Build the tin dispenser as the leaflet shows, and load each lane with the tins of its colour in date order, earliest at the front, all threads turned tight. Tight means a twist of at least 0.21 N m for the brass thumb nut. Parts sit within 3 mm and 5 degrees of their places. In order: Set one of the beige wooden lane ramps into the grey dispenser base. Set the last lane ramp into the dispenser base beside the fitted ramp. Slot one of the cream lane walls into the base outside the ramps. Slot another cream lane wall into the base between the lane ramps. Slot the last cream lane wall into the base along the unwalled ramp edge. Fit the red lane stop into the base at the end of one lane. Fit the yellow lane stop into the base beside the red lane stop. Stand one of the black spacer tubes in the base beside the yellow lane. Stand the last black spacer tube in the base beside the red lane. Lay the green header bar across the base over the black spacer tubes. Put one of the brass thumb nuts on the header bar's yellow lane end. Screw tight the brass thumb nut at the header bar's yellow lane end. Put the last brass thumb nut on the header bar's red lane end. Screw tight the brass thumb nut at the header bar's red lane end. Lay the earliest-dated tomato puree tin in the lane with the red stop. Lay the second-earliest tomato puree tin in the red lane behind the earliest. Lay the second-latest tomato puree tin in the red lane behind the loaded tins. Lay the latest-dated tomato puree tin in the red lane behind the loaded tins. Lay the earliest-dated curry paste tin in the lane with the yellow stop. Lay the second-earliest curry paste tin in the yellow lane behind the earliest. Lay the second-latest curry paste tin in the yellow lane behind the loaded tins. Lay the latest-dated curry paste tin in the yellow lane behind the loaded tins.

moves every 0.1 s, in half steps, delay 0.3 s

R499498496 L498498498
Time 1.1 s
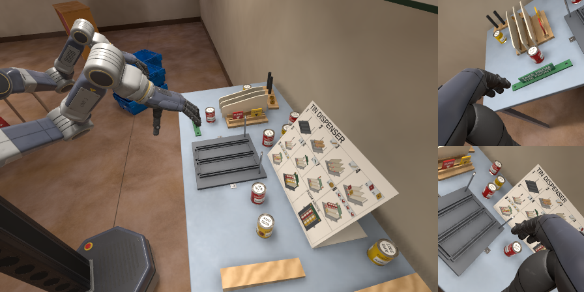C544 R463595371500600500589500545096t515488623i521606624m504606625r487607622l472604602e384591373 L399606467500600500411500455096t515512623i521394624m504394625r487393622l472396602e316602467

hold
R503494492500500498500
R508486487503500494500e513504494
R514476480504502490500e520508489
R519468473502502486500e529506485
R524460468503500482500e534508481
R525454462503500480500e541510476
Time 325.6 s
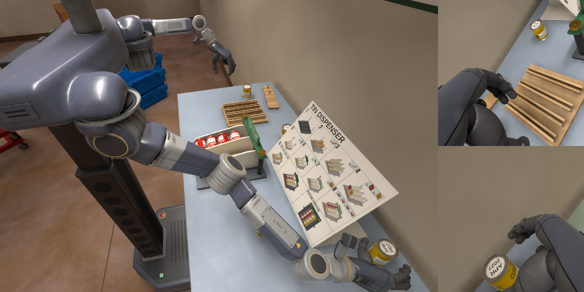C544 R603658303570538561565500424081t515499625i523595626m507595625r490540566l478539559e498620344 L497620507500600500405500533056t515489624i524418625m506417626r490460566l478461559e396566510

R505516505t500502500i500499500m500497500
R514536511500498500500t500504500i500496500m500495500
R520544514
R522542516t500504500i500496500m500495500
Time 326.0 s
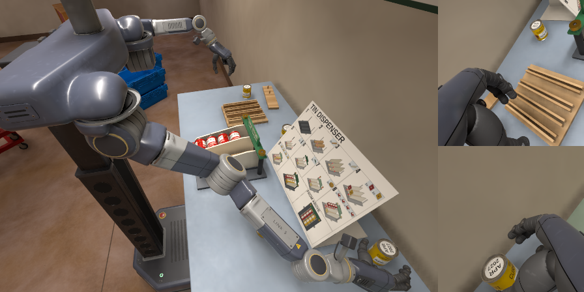C544 R603660303570537561565500424081t515499625i523594626m507595625r490540566l478539559e498620343 L497620508500600500405500533056t515489624i524418625m506417626r490460566l478461559e396566510

R521534518t500504500i500496500m500495500
R517524517m500495500
R509512510t500504500i501496500m500495500
R502502502t500504500i501496500m500495500
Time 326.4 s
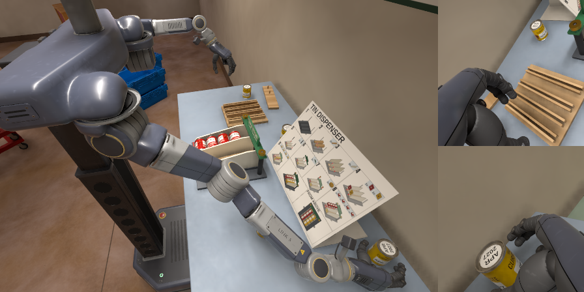C544 R609669307570537561566500425070t515504625i523589626m507588625r490540566l478539559e500619336 L497620507500600500405500533056t515489624i524418625m506417626r490460566l478461559e396566510

Ri500496500m500495500
Rt500504500i500496500m500495500
Rt500504500i500496500m500495500
Rt500504500i500495500m500495500
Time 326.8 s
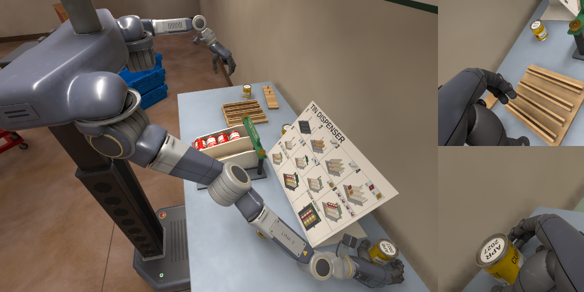C544 R610671308570538561566500425060t515508625i524585626m507582625r490540566l478539559e500618334 L497620507500600500405500533056t515489624i524418625m506417626r490460566l478461559e396566510

Rt500504500i500495500m500495500
Rt500499500i500495500m500501500
Ri500495500
Ri500494500
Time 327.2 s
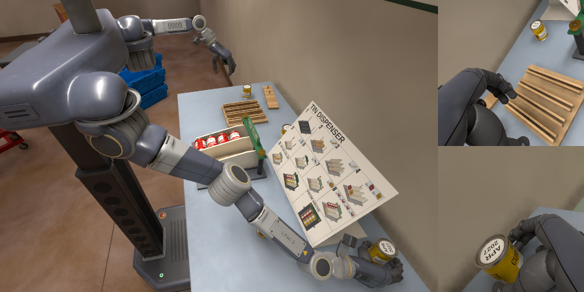C544 R610671308570538561566500425052t515511625i524579626m507577626r490540566l478539559e500618334 L497620507500600500405500533056t515489624i524418625m506417626r490460566l478461559e396566510

Rt500504499i500498499m500497499
Rt501514499i499495499m500492499r500500498l501500498
Rt501523497i499492498m499489497r500500497 Lt500504500i500496500m500496500
Rt501523497i499489498m499490498l501501497 Lt500512500i500487500m500488500
Rt501523496i499487498m499489497r500500497 L498498500
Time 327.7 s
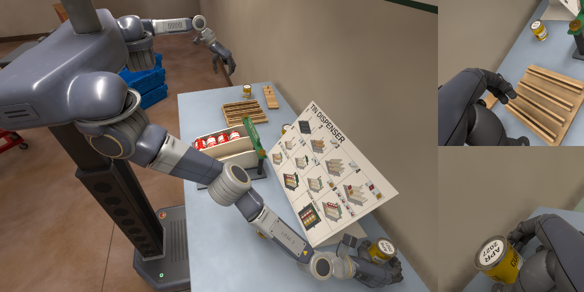C544 R610671308570538561566500425051t515511624i524576625m507577625r490540566l478539559e500618334 L497620507500600500405500533056t515489624i524418625m506417626r490460566l478461559e396566510

Rr500500497l501501498
Rl500500498
Rr500500497l500500498
R498494498 L501498496
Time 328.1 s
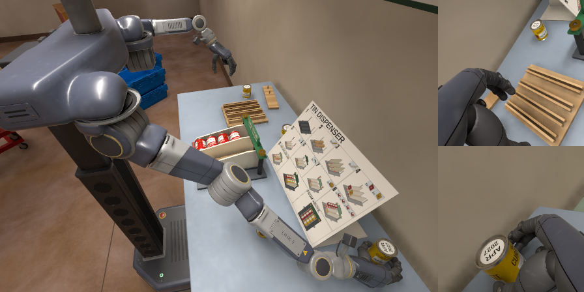C544 R610671308570538561566500425048t515513624i524575625m506576625r490540563l479540556e500618334 L497620508500600500405500533078t514499624i524406625m506407626r490460566l478461559e396566510

R498474500r500501497l500501498 L510498491496498499500
R494452499498498498500 L521500481490494500500
R476446496490488498500e494504534 L540512470480488501500
R455452490482478501500t503523496m500489497r500501498l500501498e490508521 L555528461472486499500
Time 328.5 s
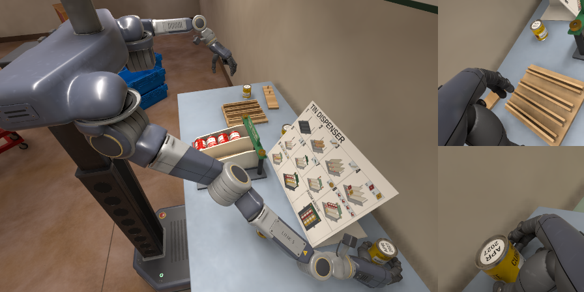C544 R610670308570538561566500425048t514513624i524575625m506576625r490540560l479540554e500618336 L497620507500600499405500532081t515501624i524405625m506406626r490460566l478461559e397566510

R447460487476474500500e486512508 L563534454468484499500
R447464489476470498500e489514496 L563534452468484499500
R449464489476470500500r499501499e492512488 L561534452468484499500
R449464487476472500500e494508485 L561536454468482499500
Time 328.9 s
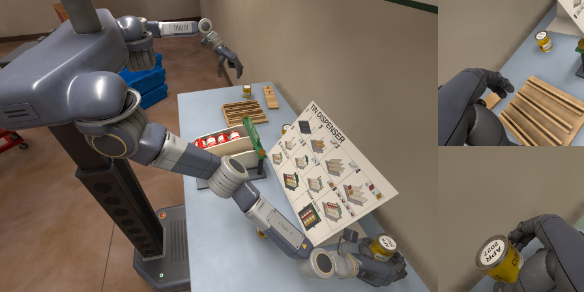C544 R603660307563544564574493433048t514513624i524575625m506576625r490542557l478541552e497620342 L508624500501598482403505523081t515501624i524405625m506406626r490460566l478461559e407572513

R449464487476470498500e497504481 L560536456468482499500
R449466489476470498500e492510474 L558536455470484499500
R451468490476472500500e487514471 L558534455470484499500
R451468490476472500500e491508472 L560534456468482499500
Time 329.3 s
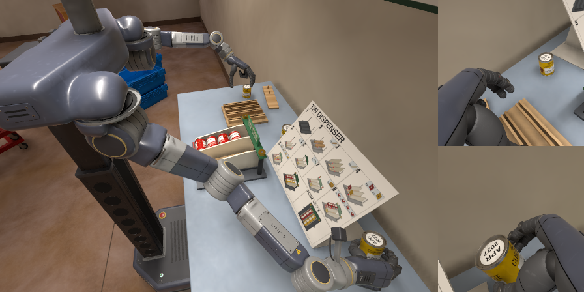C544 R592653305548557567586481453048t514513624i524575625m506576625r490542556l478542551e496623340 L523632489505591458401510508081t515501624i524405625m506406626r490460566l478461559e418583514

R451466490476470500500e489508468 L560536456468482499500
R453466492476470500500e490506466 L558536455468484499500
R451468492476472498500e493504468 L559536453468484499500
R451466492476472498500e490504466 L561536454470482499500
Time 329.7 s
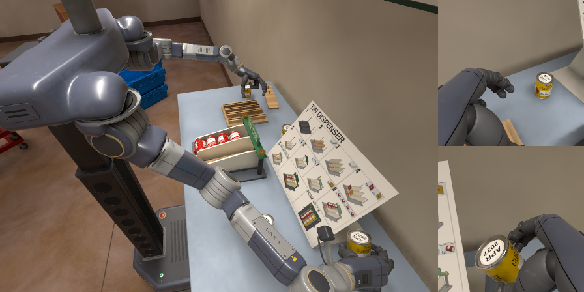C544 R581646302534570563594474478048t514513624i524575625m506575625r490542556l478542551e493625334 L537640478512577438401510493081t515501624i524405625m506406626r490460566l478461559e429595510

R450466494478470500500e485508459 L561538454470482499500
R450468497478470498500e481508458 L561536452468482499500
R447470503478470496500e478510464 L559536451468484499500
R446470509478470496500e475508465 L554538455472484499500
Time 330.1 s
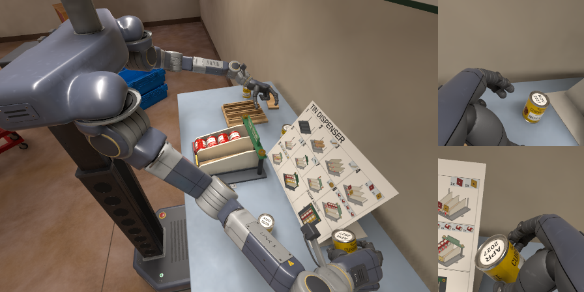C544 R570639301521581555596472504048t514513624i524575625m506575625r490542556l478542551e490627326 L551648467521560423403507478081t515501624i524405625m506406626r490460566l478461559e439608502

R447474515481468495500e475508467 L540536468480488499500
R446476521485466493500e474510471 L521530481488494498500
R446478529487466494500e472512475 L507516493496496499500
R449482538487466492500e469512479
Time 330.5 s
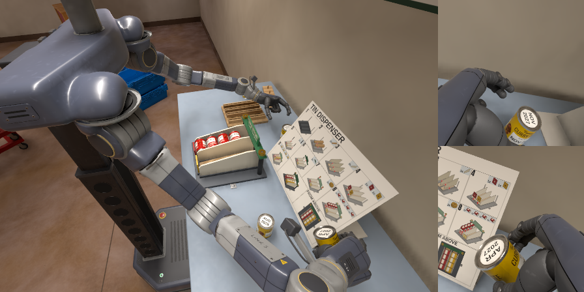C544 R558634301512589543591473531048t514513624i524575625m506575625r490542556l478542551e484630319 L565656457531541414406501466081t515501624i524405625m506406626r490460566l478461559e449619490

R452486545490466490500e468512484
R453490549494466489500e469512489 L498498500500500500500
R457494551496464487500e469512491 L498498500
R461496552498464487500e471510489
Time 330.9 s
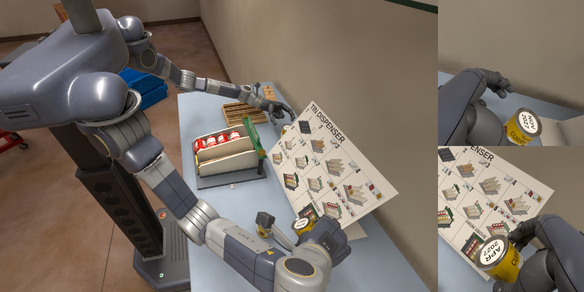C544 R547630308507593536578472557048t515513624i524575625m506575625r490542556l478542551e477633314 L567659455533538414407500464081t515501624i524405625m506406626r490460566l478461559e450621488

R463498552500464488500e473508489
R465498553500464488500e473506489
R465498553500466488500e478504488
R465498551498466487500e480502488
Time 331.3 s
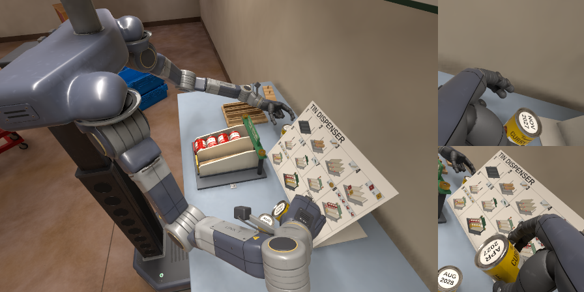C544 R537629319507594534556468576048t515513624i524575625m506575625r490542556l478542551e470635312 L567659455533538414407500464081t515501624i524405625m506406626r490460566l478461559e450621488

R465498549498464487500e482500485
R466498547500464488500e485498483
R468498547500464488500e489496482
R468498547498466487500e492494478
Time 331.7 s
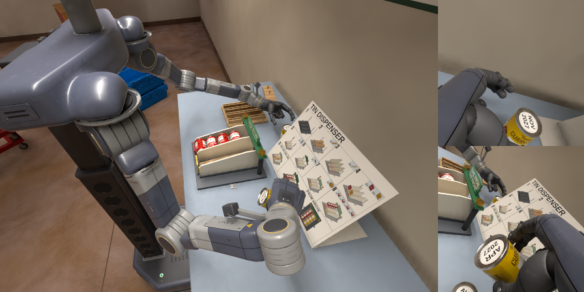C544 R530629331506594535530465589048t515513624i524575625m506575625r490542556l478542551e465636309 L567659455533538414407500464081t515501624i524405625m506406626r490460566l478461559e450620488

R468498547498466487500e494492477
R468498545500464488500e498488475
R468498545498464487500e500484474
R468498545498466487500e505482470
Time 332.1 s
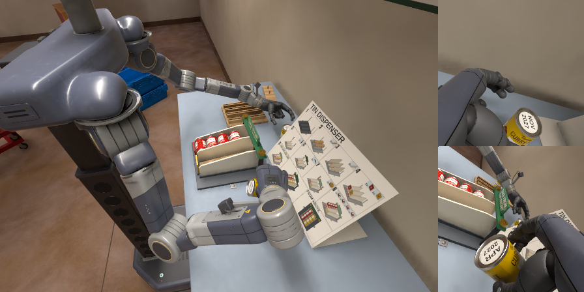C544 R523629342506593535502465594048t515513624i524575625m506575625r490542556l478542551e462635305 L567659455533538414407500464081t515501624i524405625m506406626r490460566l478461559e450621488

R468498545500466488500e509480469
R468498545500464488500e514476468
R468498545498464487500e520470469
R468498547498466487500e526466468
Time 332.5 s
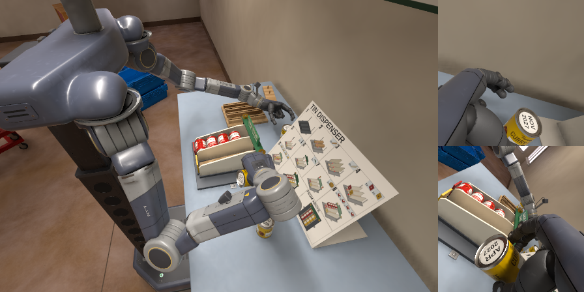C544 R516629352505593535473467590048t515513624i524575625m506575625r490542556l478542551e463631298 L567659455533538414407500464081t515501624i524405625m506406626r490460566l478461559e450621488

R466498547498466487500e532464469
R465498549498464487500e537470484
R465498549500464488500e542482503
R465498551500464488500
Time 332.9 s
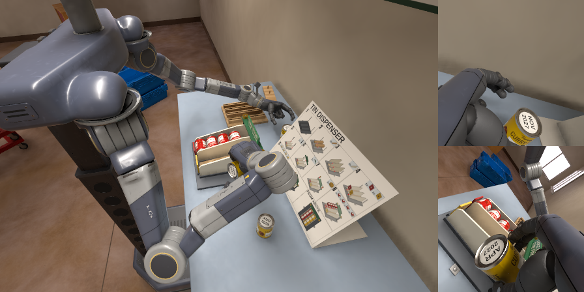C544 R509629363504593535446472580048t515513624i524575625m506575625r490542556l478542551e468624291 L567659455533538414407500464081t515501624i524405625m506406626r490460566l478461559e450621488

R465498551498466486500
R465498553498466486500
R462498554500464488500
R462500554500464488500
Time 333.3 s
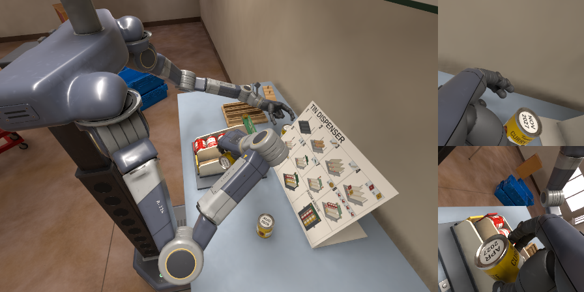C544 R501629374504593535424480561048t515513624i524575625m506575625r490542556l478542551e478620294 L567659455533538414407500464081t515501624i524405625m506406626r490460566l478461559e450621488

R463504552498466487500
R463506550498466487500
R466512547500464490500
R471518542502464490500
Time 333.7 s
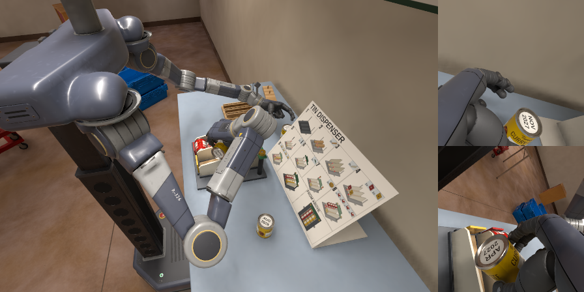C544 R493630386503593535408489538048t515513624i524575625m506575625r490542556l478542551e490617301 L567659455533538414407500464081t515501624i524405625m506406626r490460566l478461559e450621488

R476524534502464490500
R479528527502468490500
R487518514501480494500
hold
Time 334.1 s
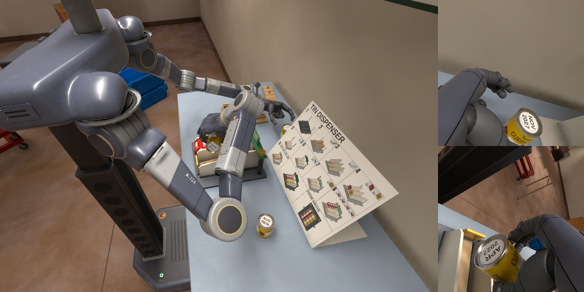C544 R486633397501593536401497511048t515513624i524575625m506575625r490542556l478542551e498614312 L567659455533538414407500464081t515501624i524405625m506406626r490460566l478461559e450621488

hold
hold
hold
R495520503503486496500e496508511
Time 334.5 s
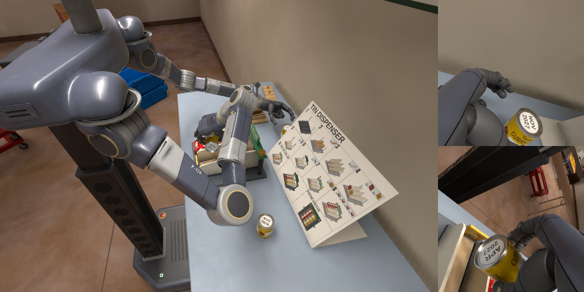C544 R484637400500593536400501499048t515513624i524575625m506575625r490542556l478542551e500613315 L567659455533538414407500464081t515501624i524405625m506406626r490460566l478461559e450621488

R493542505503472494500
R495548503501476494500
R498540500501486496500
R498522498500492498500
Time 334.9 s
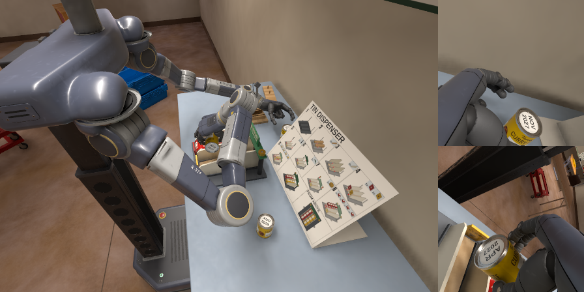C544 R484640400499593537400502491048t515513624i524575625m506575625r490542556l478542551e499615317 L567659455533538414407500464081t515501624i524405625m506406626r490460566l478461559e450620488

hold
hold
R498498498
R498500498
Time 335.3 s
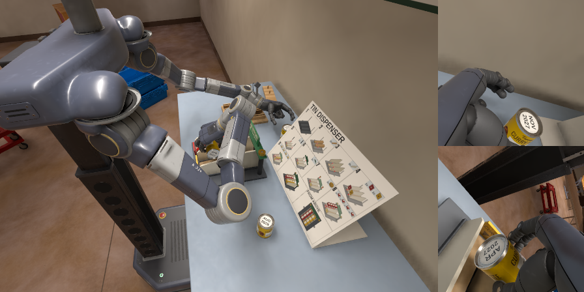C544 R484648400497593537402504481048t515513624i524575625m506575625r490542556l478542551e499615318 L567659455533538414407500464081t515501624i524405625m506406626r490460566l478461559e450620488

R496508497504500503500
R494518497506500503500
R497530495
R499538496
R498540498
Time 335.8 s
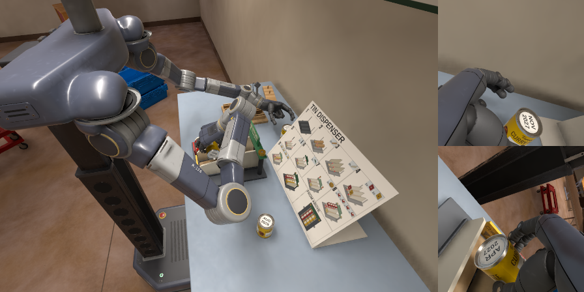C544 R484649400496592539402504481048t515513624i524575625m506575625r490542556l478542551e497617317 L567659455533538414407500464081t515501624i524405625m506406626r490460566l478461559e450620488

R496542499
R498538500
R498530498
R498516498
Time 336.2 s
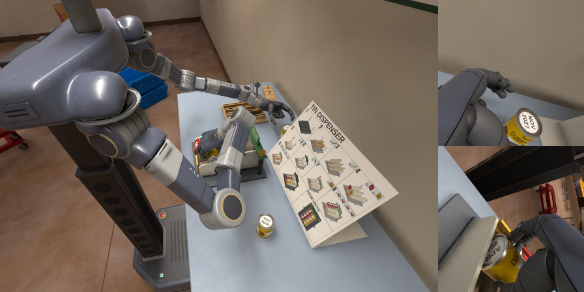C544 R483658400496592539402504481048t515513624i524575625m506575625r490542556l478542551e494620316 L567659455533538414407500464081t515501624i524405625m506406626r490460566l478461559e450620488

hold
hold
L500516488t500494500i500504500m500504500
L504534478i500505500m500505500
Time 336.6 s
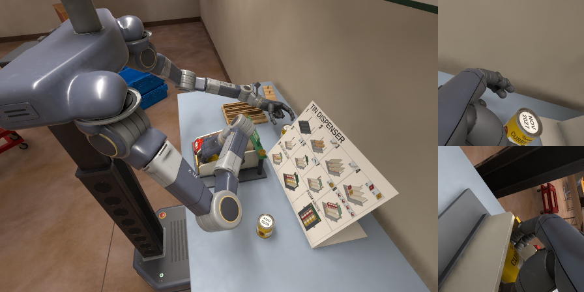C544 R483664400496592539402504481047t515513624i524575625m506575625r490542556l478542551e493621316 L567659455533538414407500464081t515501624i524405625m506406626r490460566l478461559e450620488

L507542471t500494500i500505500
L509542469t500494500i500505500m500505500
L507534469t500494500i500505500m500505500
L505524472500500500500t500494500i500505500m500505500
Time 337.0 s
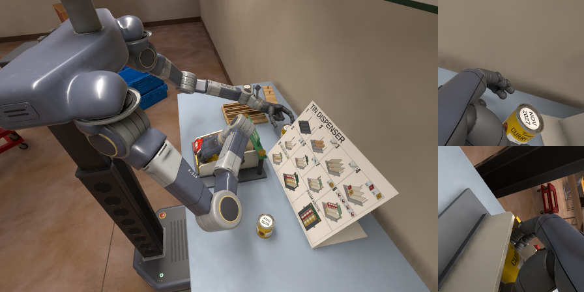C544 R483663400496592539402504481048t515513624i524575625m506575625r490542556l478542551e493621316 L568664453533538414407500464072t515496624i524409625m506409626r490460566l478461559e453623483

L503510484t500495500i500505500m500505500
Lt500495500i500505500m500505500
L498498500t500496500i500505500m500505500
Lt500496500i500505500m500505500
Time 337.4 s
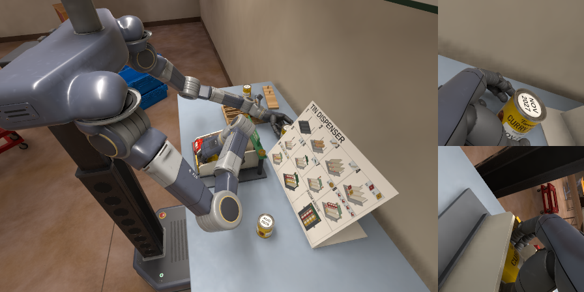C544 R483663400496592539402504481048t515513624i524575625m506575625r490542556l478542551e493621316 L570671446533538413407500464060t515490624i524415625m506415626r490460566l478461559e456625477

Lt500496500i500505500m500505500
Lt500501500i500501500m500501500
Lt501492500i500503500m500504499r500500499
Lt501483498i499506499m500507498r500500497l501500497
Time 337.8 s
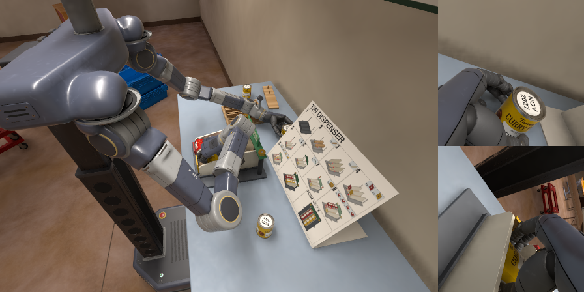C544 R483663400496592539402504481048t515513624i524575625m506575625r490542556l478542551e493621316 L570671446533538414407500464050t515486624i524421625m506421626r490460566l478461559e457625477

Lt502477496i499510499m500510497
Lr500500497
Rt500523496i498488498m500489497 Lt502477495i499512498m500512497r500500497l501499498
Ll501499498
Lr500500497l501499498
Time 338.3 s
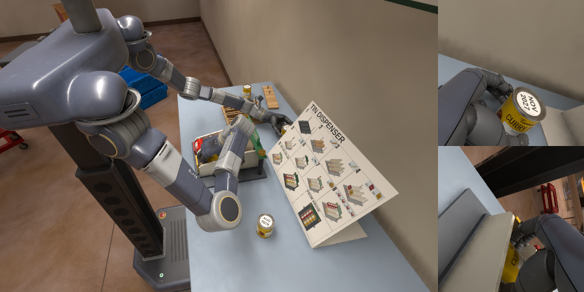C544 R483663400496592539402504481048t515513624i524575625m506575625r490542556l478542551e493621316 L570671446533538414407500464048t515484624i524422625m506421625r490460563l479461557e457625477

Lr500500497l500500498
hold
Lt501478496r500499497l500500498
hold
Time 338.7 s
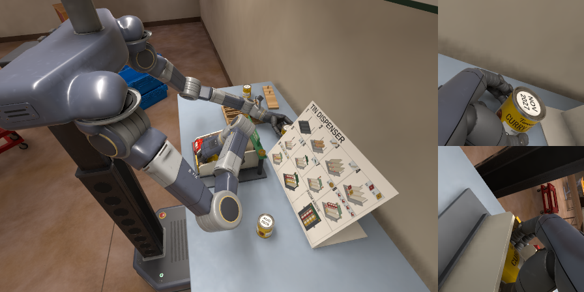C544 R483663400496592539402504481048t514513624i523575626m506575625r490542556l478542551e493621316 L570671446533538414407500464047t515484624i524422625m507422625r490460560l479460554e457625477

hold
L498496498r500499498l500499499e502506490
Le499512484
Le499512482
Lr499498499l500499499e501510482
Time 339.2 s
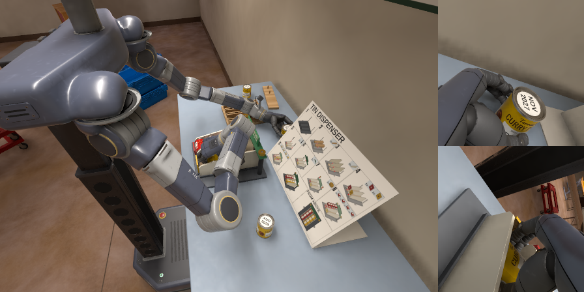C544 R483663400496592539402504481048t514513624i523575626m506575625r490542556l478542551e493621316 L570671446533538414407500464047t515484624i524422625m507422625r490459557l479460552e456626477

Rt501519497i499490498m500490497 L496496499e501510482
Rt500508499i500496499m500496499 L496478499e495506495
Rt500499500i500501500m500501500 L496456499e487498516
Rt500498500i500502500m500502500 L482436497509506497500
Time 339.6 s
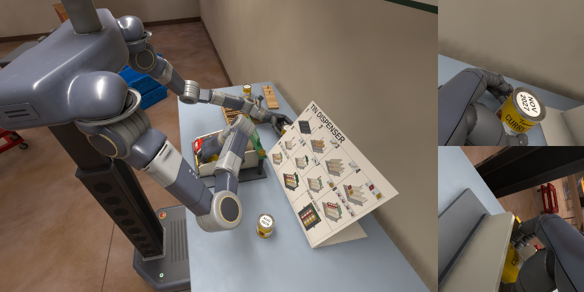C544 R483663400496592539402504481048t514513624i523575626m506575625r490542556l478542551e493621316 L570671446533538414407500464047t514484624i524422625m507422625r490457556l478458551e455629473

R498496500t500498500i500503500m500503500 L463426492521514497500
R496478497t500497500i500504500m500504500 L449426489527518498500t503477496i499511499
R496458497t500497500i500506500m500505500r500499502l500499503e508492501 L445430489529520497500
R500440488500504502500t501500500m500504500r500498506e507490493 L445432487531520497500e475456561
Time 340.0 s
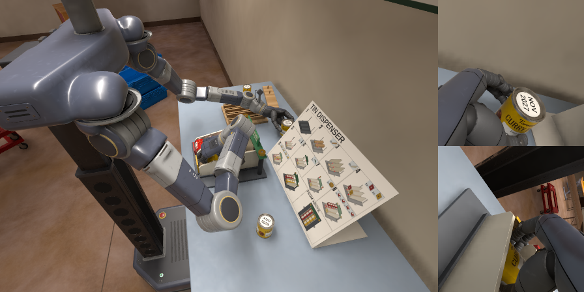C544 R483663400496592539402504481052t514510624i523577625m507578625r490542556l478542551e493621316 L566659445529544415405503469047t514484624i524422625m507422625r489457556l478458551e449627480

R504430476500512502500m500503500l501498506 L448432485531520497500e484448560
R509444459499522504500r500499503 L448432485529520497500e489448553
R512464441497530508500t500501500r500500502l500500503 L448434483529520499500
R513476435497534508500t500501500r500500502l500500502 L448434483531520499500
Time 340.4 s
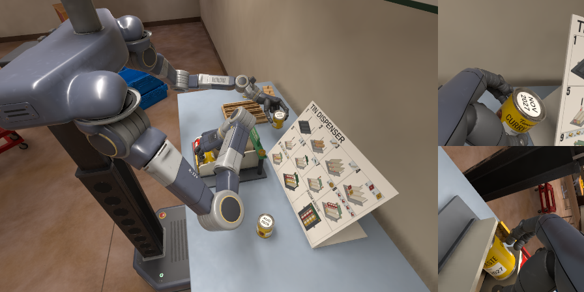C544 R484651398497592539401503486059t515509624i523583625m507582625r490541561l478540554e494619314 L554645444519563424402511485047t514484624i524422626m507422625r489457556l478458551e442618493

R515482438497534508500l500500502e454500439 L446434485531520497500
R514484442497536508500r500500502e460486436 L446436483529520497500
R513484445497536508500r500500502e457486440 L445438480531520499500
R513484447497534508500l501500501e451496453 L441440476531518499500
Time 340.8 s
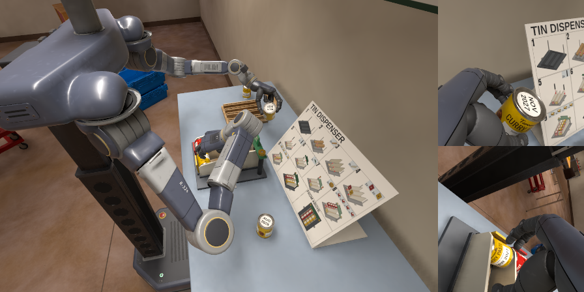C544 R487645385501593538401497510058t515510624i523583625m507583625r490540564l478540558e485620300 L543631441509579439401514502047t514484624i524422626m507422625r489457556l478458551e440606503

R511484447497534508500e448502463 L438444469533516499500
R511486449497536508500r500500501 L432450458533512499500
R512486451497536506500 L428458449533510499500e531424507
R512486453497534506500 L425468439535506500500
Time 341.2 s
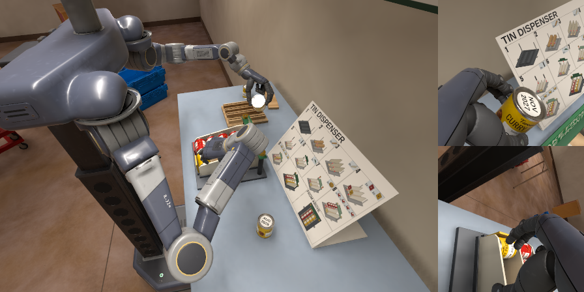C544 R491641373506594535408492537058t515510624i523583625m507583625r490540565l479540559e474618289 L530619436503591460402512519047t515484624i524422626m507422625r489457556l478458551e441591509

R512486453497534508500 L423478428535502500500
R512488453497534508500 L424490422532498501500
R512488453497536508500 L426500420532494501500e624422428
R512486455497536508500 L434514426532488501500
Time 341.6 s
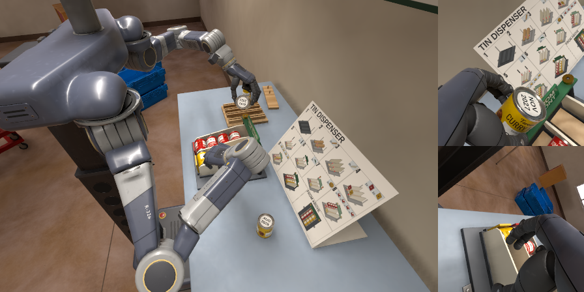C544 R494638362510595530422489561058t515510624i523583625m507583625r490540566l479540560e462618283 L513612424502599485404506526047t515484624i524422626m507422625r489457556l478458551e452574509

R509486457497534506500 L440528433531484499500e629436364
R509488457497534506500 L451542445529480499500e609456348
R511488457497536508500 L462552459527476498500e585488348
R511486459497536508500 L472562471523472498500e560500362
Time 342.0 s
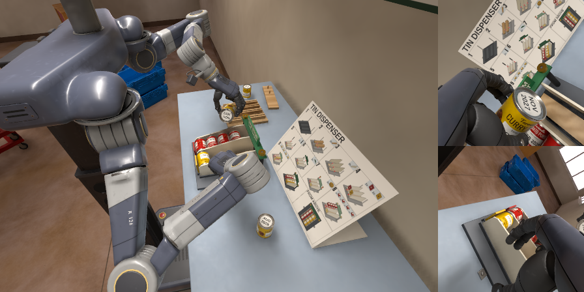C544 R497635352512596525442486580058t515510624i523583625m507583625r490540566l479540560e452618280 L499616409502599510402500518047t515484624i524422626m507422625r489457556l478458551e480559487

R511486459497534508500 L481570481521472497500e538496373
R509486459497534506500 L488572490519472497500e522496384
R509486459497536506500 L495572495515472494500t503477495i499511498m499511498e512502396
R511486459497536508500 L496564499511478496500e507516426
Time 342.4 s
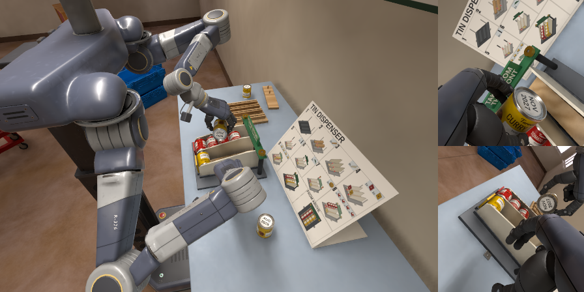C544 R501633341513597520467486593058t515510624i523583625m507583625r490540566l479540560e444617278 L493630402500596529400500498047t515484624i524422626m507422625r489457556l478458551e495556455

R513486460497534508500e483504503 L498550500506488499500e504526462
R511486459497534508500e485508508 L498528502502494500500
R511486457497536508500
R512486455495536505500 Lt500478495
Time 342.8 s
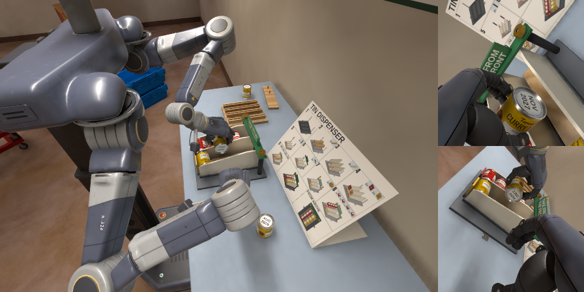C544 R504630331512598514495487599058t515510624i523583625m507583625r490540566l479540560e438617278 L492644402497593538402504482047t517484624i524422625m506422626r489457556l478458551e497560439

R512486453497534506500
R512484453497534508500 L498498500
R514484452497536508500
R515484450497536506500
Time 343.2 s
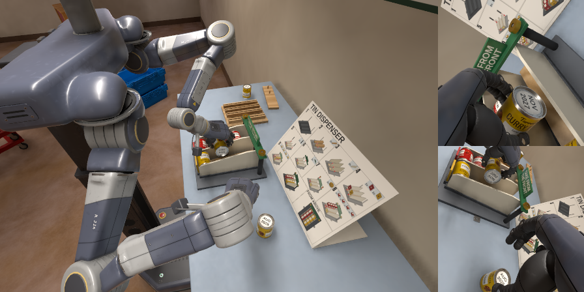C544 R507627321510599509522489597058t515510624i523583625m507583625r490540566l479540560e434615278 L492645402496593538402504481047t516484624i524422625m506422626r489457556l478458551e497561438

R515484448497534506500
R513484447497534508500
R513482445495536507500
R516482442495534505500e507492493
